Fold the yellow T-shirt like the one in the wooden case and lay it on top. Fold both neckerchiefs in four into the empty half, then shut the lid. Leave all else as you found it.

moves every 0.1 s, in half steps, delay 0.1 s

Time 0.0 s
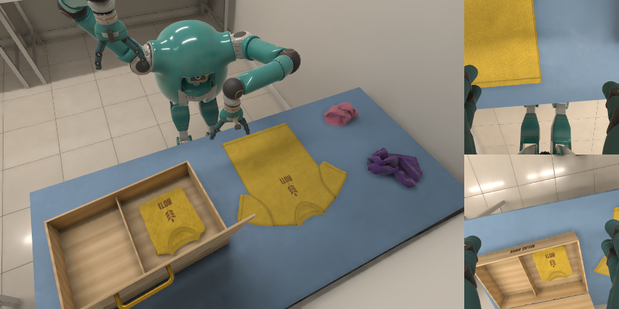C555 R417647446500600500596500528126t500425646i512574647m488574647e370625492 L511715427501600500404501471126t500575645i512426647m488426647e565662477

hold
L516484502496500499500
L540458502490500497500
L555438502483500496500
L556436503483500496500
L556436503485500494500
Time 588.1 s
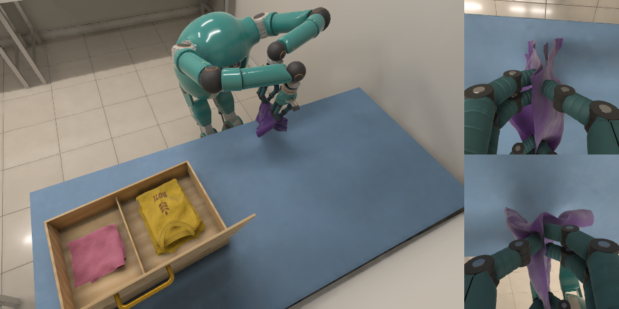C555 R564711453496600503409498458000t500493642i512508644m488508645e492661444 L553713477501600494591502542000t500508642i512491645m488491645e603650535

R495496497500512500500 L502494501502510501500
R493494495500512500500 L504492501502514501500
R492492494500514500500 L506492499500516500500
R490490493498516499500 L506492499500516500500
R490490493500518500500 L506490502500518500500e503496507
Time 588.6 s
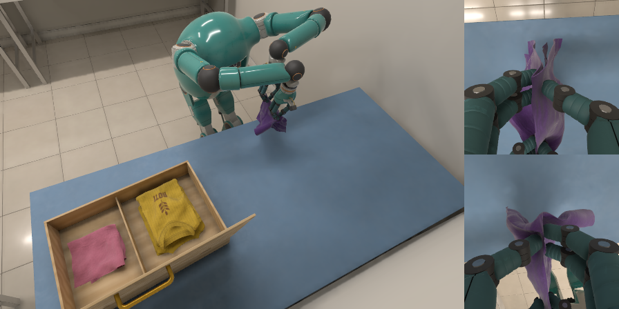C555 R562709452497600503405498469000t500493642i512508644m488508645e490659443 L554711477500600495595502531000t500508642i512491645m488491645e604650536

R490490493500520500500 L506488502500520500500
R487488493500522500500 L507488500500520500500
R486484492500524500500e483482500 L508486499500522500500
R486484492500524500500 L508484499500524500500
R487484493498524499500 L508484499498526499500
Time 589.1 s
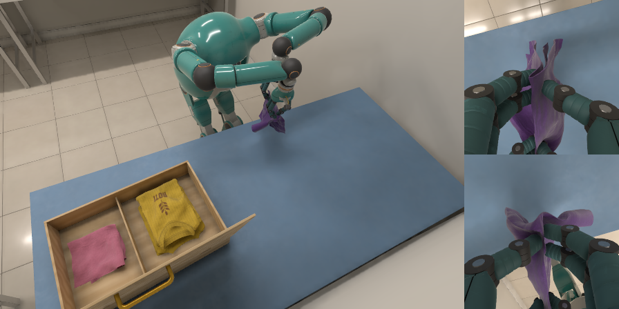C555 R559705451498600504401498489000t500493642i512508644m488508645e486656443 L556707477498600495599502511000t500508642i512491645m488491645e605650537

R485486494500526500500 L510484497500526497500
R483482493501528498500 L511482495501526498500
R483480493500528497500 L509482494501528498500
R483480496498528499500 L509482494500528497500
R483482496500528500500 L511482495500528497500
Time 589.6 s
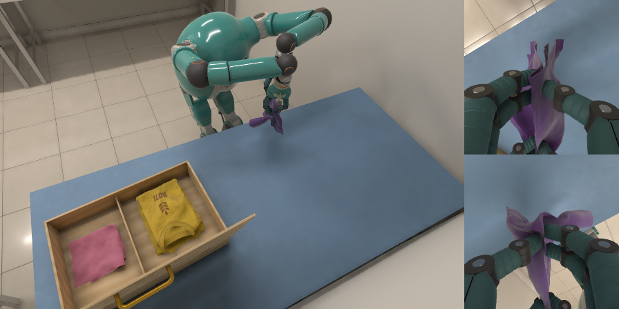C555 R555700449500600504401500514000t500493642i512508644m488508645e481653442 L558702476499600495599500485000t500508642i512491645m488491645e605651537

R483482496501530498500 L511482495500528497500e496494499
R484482498500530497500 L510482493500528497500
R484482498498528499500 L509480491500528497500
R483484500498528499500 L509482491498526499500
R484484501500528497500 L509484491498526499500
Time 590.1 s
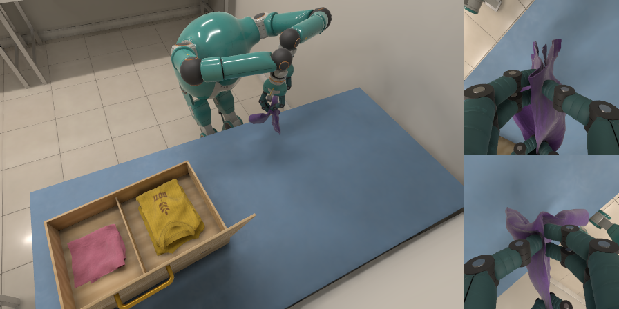C555 R550695449503600503408501540000t500493642i512508644m488508645e476651442 L561697473499600495592499460000t500508642i512491645m488491645e604650537

R486484500500526497500 L509484491500526497500
R486486500498524499500 L509484491500526497500
R487486501498524499500 L509486491500524497500
R489486502498524499500 L509490491498522496500
R489490502498522499500 L506490492497522498500e496494499
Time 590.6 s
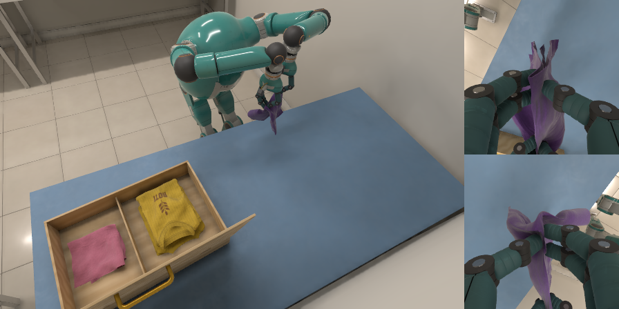C555 R547691450505600501420503560000t500493642i512508644m488509645e471648443 L563693471500600494580496440000t500508642i512491645m488491645e603651535

R490492503498520499500 L506490492498520499500
R490492503498518499500e487486505 L506490492498518499500
R492492501498516499500 L505492493498516499500
R493492503498516499500 L505492493498514499500
R493494503500514500500 L503494495498512499500
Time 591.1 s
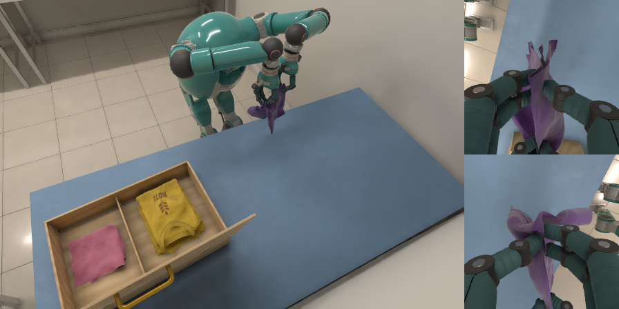C555 R545689450506600499432505573000t500493642i512508644m488509645e468645444 L564691469500600493569495427000t500508642i512491645m488491645e603650535

R494494501500512500500 L503494495498512499500
R494496501498508499500 L503496495501510498500
R496496502498506499500 L502496497501506498500
R497498500500504500500
hold
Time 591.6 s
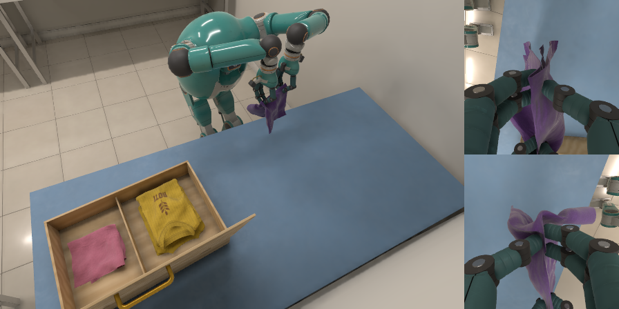C555 R544688451507600497438506578000t500493642i512508644m488508645e467644444 L565689468500600493563494423000t500508642i512491645m488491645e602650534

hold
hold
hold
hold
hold
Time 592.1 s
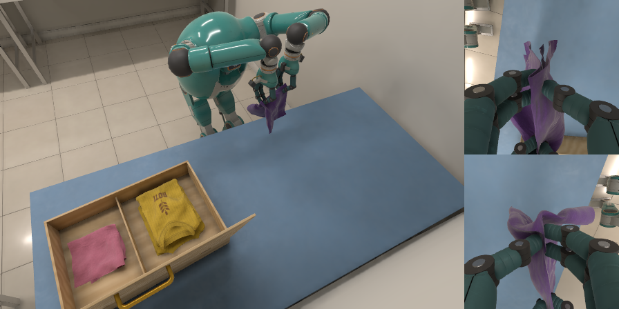C555 R544688451507600498438506578000t500493642i512508644m488508645e467644444 L565689468500600493563494423000t500508642i512491645m488491645e602650534

B500498499
B500495499
B501492499
B501491499
L501502498500500500500 B501489499
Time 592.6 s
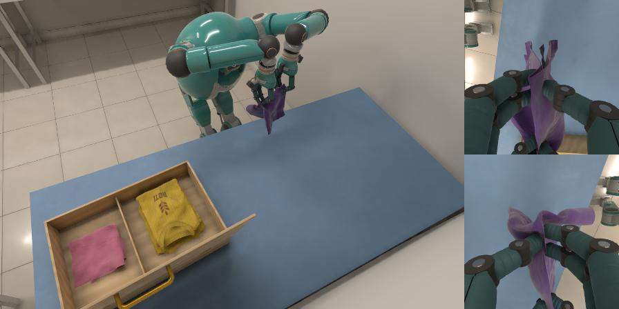C555 R541688449507600498438506578000t500493642i512508644m488508645e464644442 L562689465500600493563494422000t500508642i512491645m488491645e600650532

B501487498
B501485498
B501484498
L500500500 B502482497
B502480497
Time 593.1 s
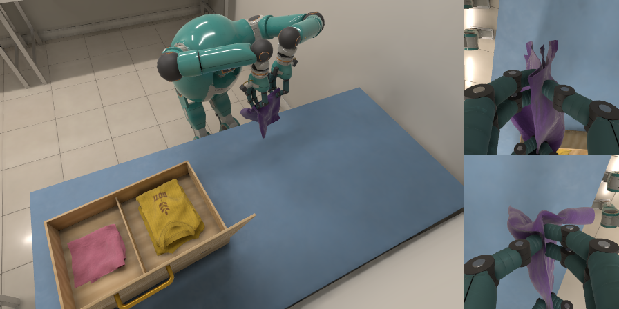C555 R534688443507600497439506579000t500493642i512508644m488508645e457644437 L555689459500600492562494422000t500508642i512491645m488491645e593650525

B502478497
B502476497
B502475496
B502473496
B502472496
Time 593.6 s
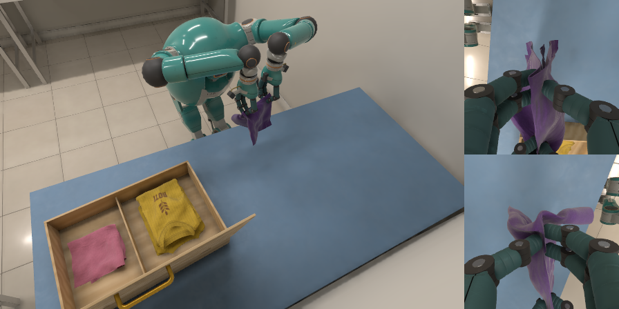C555 R523688433507600497440506580000t500493642i512508644m488508645e446644428 L544690450500600492561494421000t500508642i512491645m488491645e583650515

B503470496
B503469496
B503468495
B503467495
B503465495
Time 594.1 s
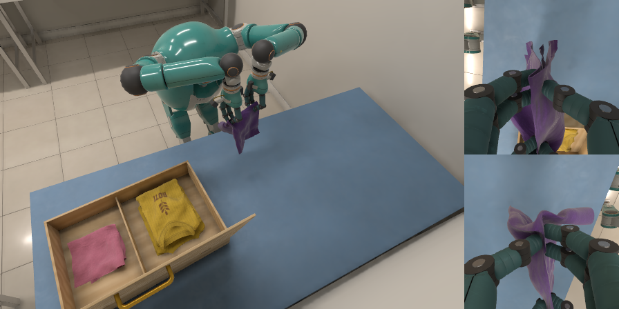C555 R508688421507600497441506581000t500493642i512508644m488508645e431644418 L530690437499600492559494420000t500508642i512491645m488491645e570650502

B503464495
B503463495
B503463495
B503462495
B503461494
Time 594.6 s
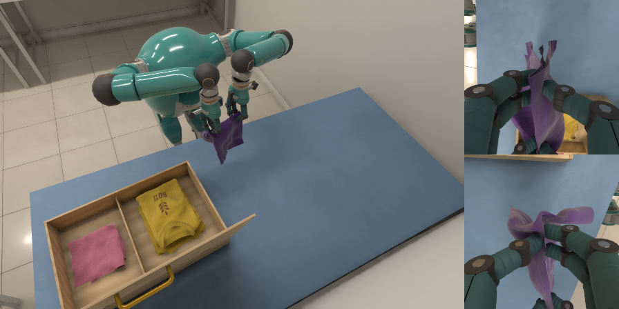C555 R490688407507600497443506582000t500493642i512508644m488508645e413644405 L512690423499600492558494419000t500508642i512491645m488491645e553650487

B503460494
B503460494
B503460495
B503460495
B503460494
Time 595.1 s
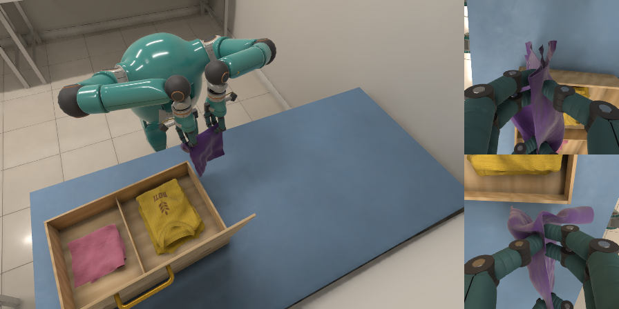C555 R470688393507600497445506583000t500493642i512508644m488508645e393644392 L493689408499600492556494417000t500508642i512491645m488491645e535650471

B504460494
B504459494
B503459494
B503460494
B503460494
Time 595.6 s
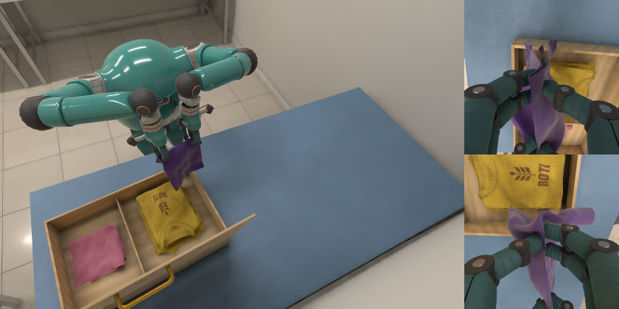C555 R450688378507600497446506584000t500493642i512508644m488508645e373644380 L473690392499600493554494416000t500508642i512491645m488491645e517650455

B503460495
B503461495
B504462495
B504463494
B503463494
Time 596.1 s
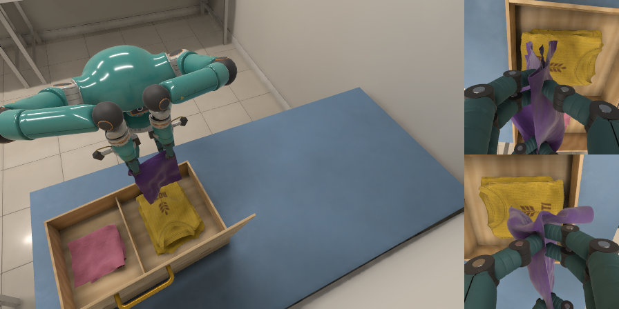C555 R431688365506600497448506585000t500493642i512508644m488508645e354644368 L454689379499600493552494415000t500508642i512491645m488491645e499650440

B503464495
B503465495
B503466495
B502467496
B502469496
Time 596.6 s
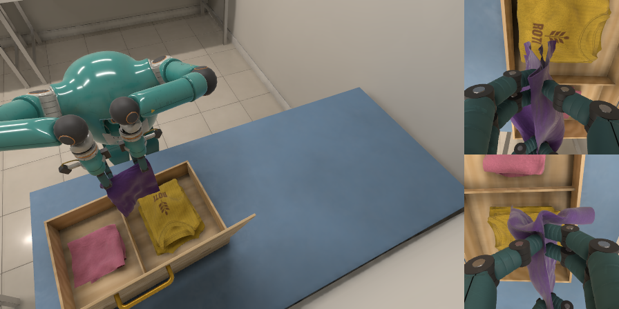C555 R413688353506600497450506586000t500493642i512508644m488508645e336644358 L436690366499600493551494414000t500508642i512491645m488491645e482650427

B502470496
B503471496
B503473496
B502475496
B502476496
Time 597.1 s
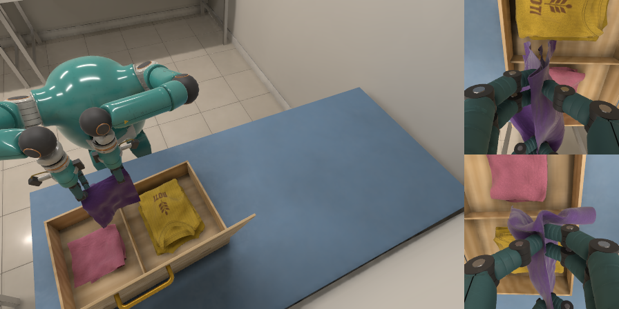C555 R398688344506600497451506587000t500493642i512508644m488508645e321644350 L421690357499600493550494413000t500508642i512491645m488491645e469650417

B502477497
B502479497
B501481497
B501483498
B501485498
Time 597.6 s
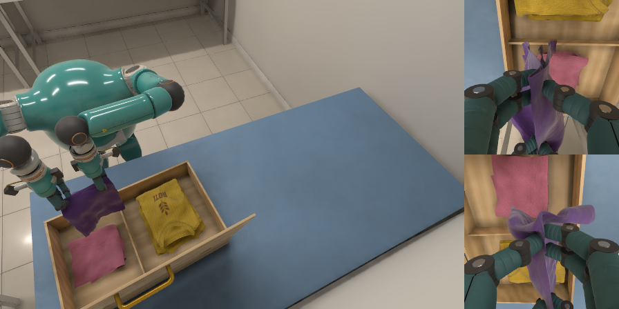C555 R387688337506600497452506588000t500493642i512508644m488508645e311644344 L411690350499600493549494413000t500508642i512491645m488491645e459650409

B501487498
B501489498
B501491499
B501492499
B501494499
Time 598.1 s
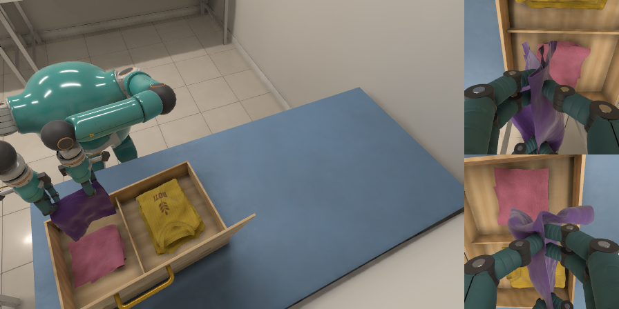C555 R382688334506600496453506588000t500493642i512508644m488508645e305644341 L405689347499600493548494413000t500508642i512491645m488491645e454650406

hold
B500499500
hold
hold
hold
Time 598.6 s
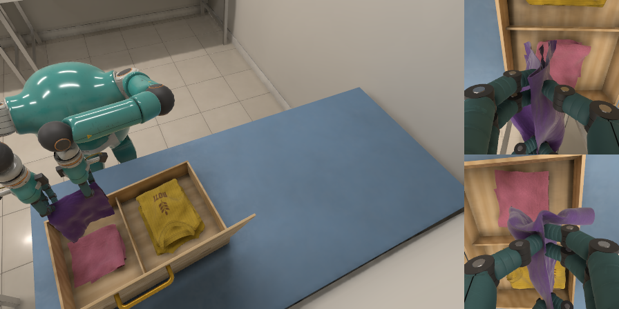C555 R381688334506600496453506588000t500493642i512508644m488508645e304644341 L405689346498600493548494412000t500508642i512491645m488491645e453650405

R500500500500500500500
L500500500
hold
hold
hold
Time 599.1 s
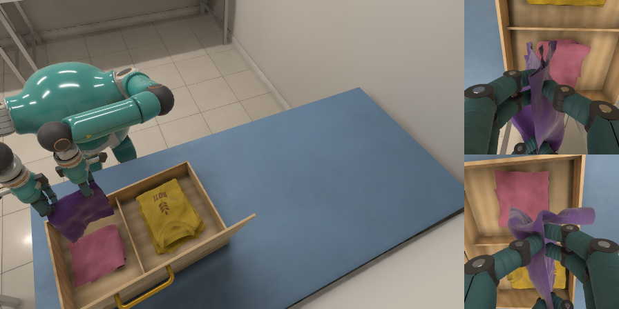C555 R381688334506600496453506588000t500493642i512508644m488508645e304644341 L405689346499600493548494413000t500508642i512491645m488491645e453650405

hold
hold
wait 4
R496500502 L498500503
R491502506 L493502507
R489502509 L489502509
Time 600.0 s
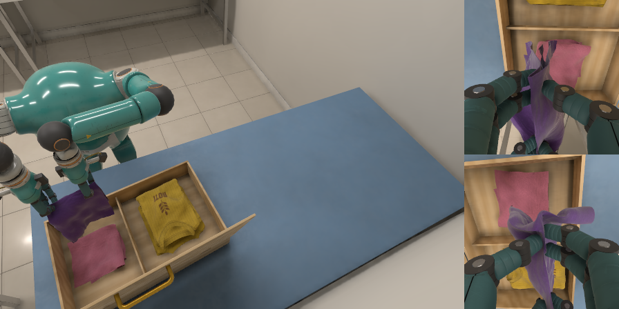C555 R381688334506600496453506588000t500493642i512508644m488508645e303644341 L404690347498600493548494413000t500508642i512491645m488491645e453650405

R486502510 L487502511
R485502511 L485502514
R483504513502500501500 L484504516502500501500
R480504515502498501500 L481504516
R478504517 L480506518
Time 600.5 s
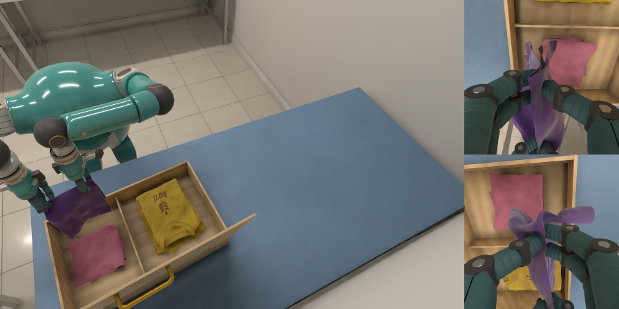C555 R377689337506600497452506588000t500493642i512508644m488508645e299645341 L400690350498600493548495413000t500508642i512491645m488491645e453650405

R477504518 L477504518
R474504519503500500500 L476504520
R472504522 L474506523502498501500
R471506523502498501500 L473506525e494492501
R471506523 L473506525e492488501
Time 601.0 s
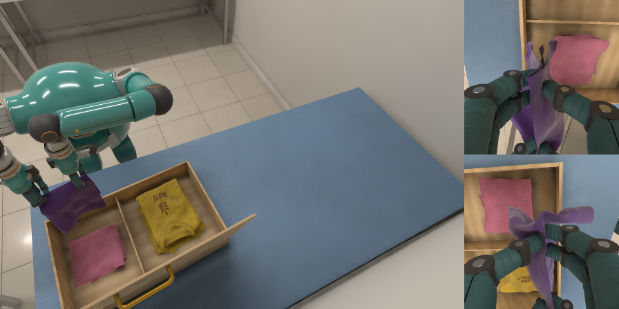C555 R370690343506600498452505587000t500493642i512508644m488508645e292645342 L393692356498600494549496413000t500508642i512491645m488491645e452649405

R468506524 L471508526
R471512526502500501500 L473514527502500501500
R476520530503500502500 L478518531503500502500
R480524532505500503500 L481524533504500501500
R480524535 L483526534504500501500
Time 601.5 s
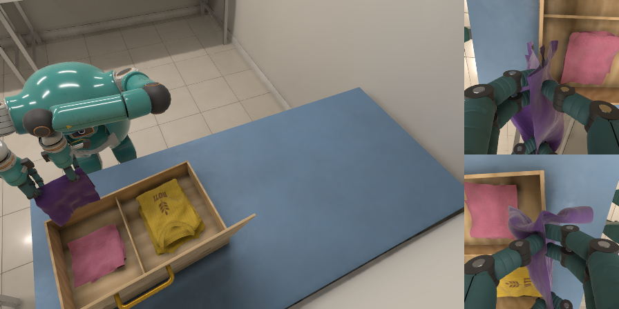C555 R362694350505600499451503587000t500493642i512508644m488508645e286647343 L386695363497600495549497413000t500508642i512491645m488491645e451649404

R480526535504500501500e481500506 L480526535503500502500
R480528535504500501500 L481528533503500502500
R485534528503498502500 L485534528503500502500
R488542521503498502500 L489542522503500502500
R492546514504500501500 L492546514503500502500e505518493
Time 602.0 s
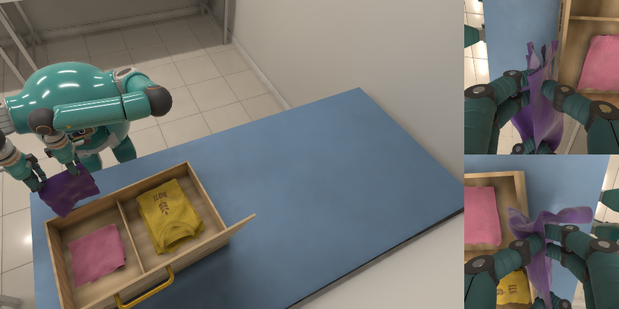C555 R358702359503600502450500587000t500493642i512508644m488508645e282648343 L381704372496600497550500413000t500508642i512491645m488491645e452652403

R494548508504500501500 L496550509504502501500t500478487e505518493
R497548500505500503500 L500548500504502501500e506522492
R503546492505500503500 L506546492505500503500e505530489
R510544483505500503500 L511544481505500503500e511534491
R514542473505500503500 L516542474505500503500e510532493
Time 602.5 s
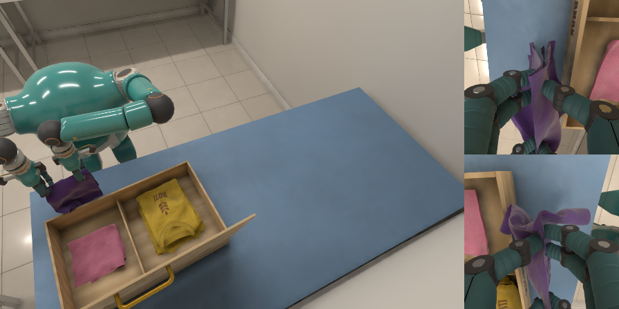C555 R357715359501600506451495587000t500493642i512508644m488508645e284653340 L381716372494600502549505413000t500508642i512491645m488491645e454659401

R517538470503500502500 L518538471505500503500e507530493
R517534470503500502500 L519534470e508524496
R517526466503500502500 L520524465503500502500
R521518461503500502500 L522516462503500502500
R522514459503500502500 L523514460503500502500
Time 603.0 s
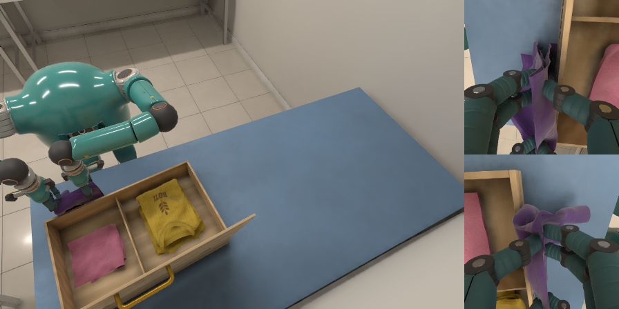C555 R362723351499599510451491587000t500493642i512508644m488508645e290657336 L386725364491599506549510413000t500508642i512491645m488491645e455666399

R521512461 L525512461
R520512462502500501500 L524512463502500501500
R518510464502500501500 L520510465503500500500
R517508466502500501500 L519508467503500500500
R516506467502500501500 L520506468
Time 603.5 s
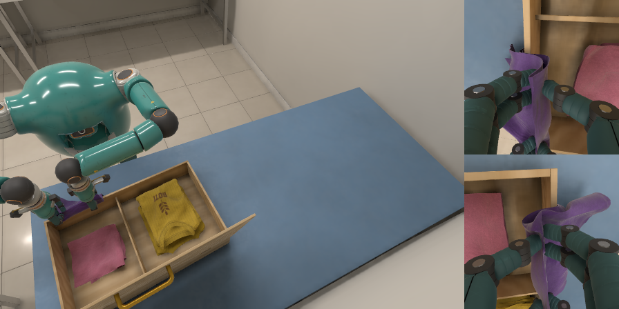C555 R368727341497599513451488586000t500493642i512508644m488508645e296661334 L391728354490599509549512413000t500508642i512491645m488491645e454670397

R517506470 L519506470502500501500e495502497
R515506472e517502497 L518506471
R513506472500500500500e521500498 L517504473
R513504475 L516504474500500500500
R512504477502500501500 L515504479
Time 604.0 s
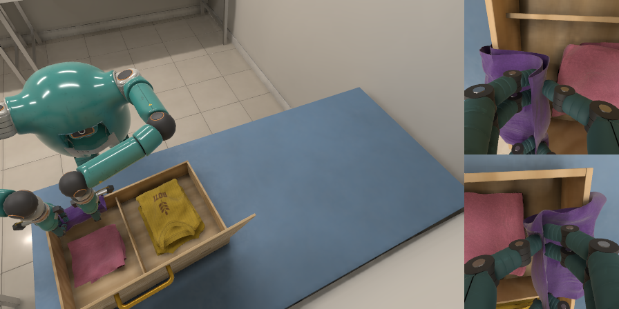C555 R372728333497599514451486586000t500493642i512508644m488508645e301662333 L396730346489599510549514414000t500508642i512491645m488491645e452672396

R511502478 L514502480
R508502481 L512502484500500500500
R507502483 L510502485
R506502485 L509502487500500500500
R504502488 L508502489
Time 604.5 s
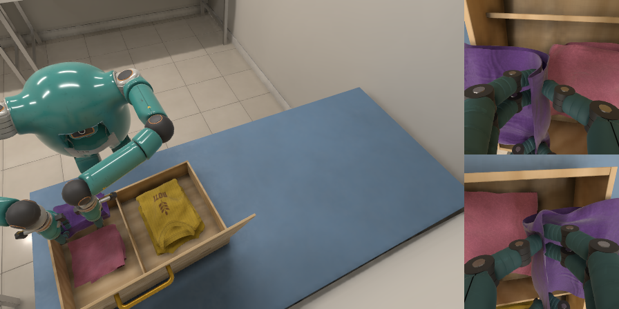C555 R375729328496599515451485586000t500493642i512508644m488508645e304663332 L399731341489599510548515414000t500508642i512491645m488491645e451673394

L505500493
hold
R498498499
hold
hold
